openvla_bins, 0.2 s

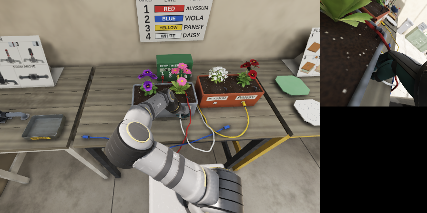R 106 47 798, -10 46 88, 99 9 7, 9, tips 11 29 105, 20 50 105, 5 52 106. Base. Head -3 53. Camera 1558, 0 -60 -80

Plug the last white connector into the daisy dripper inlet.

128 128 128 128 128 128 0 128 128 128 128 128 128 128 128 128 128 128 128 128 128
